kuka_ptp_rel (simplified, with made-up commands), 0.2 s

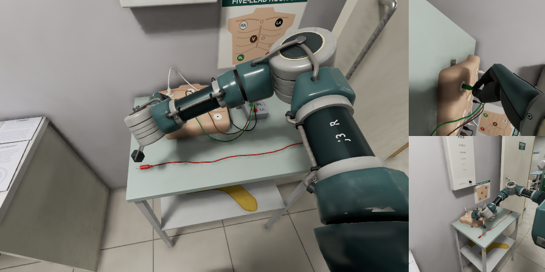R joints 99 14 -115 102 33 -84 49, 604 5 90, 47 -64 -61, 81 59 -1, 0, tips 13 41 124, 17 50 125, 6 45 63, -10 43 56, -22 42 51. Torso joints 611. Base. Head -10 50. Camera 130 -15 528, 63 -11 -77, -17 -99 0

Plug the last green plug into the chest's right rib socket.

PTP_REL {A1 -0.51, A2 -0.10, A3 -0.23, A4 -0.14, A5 -0.48, A6 0.00, A7 0.29}
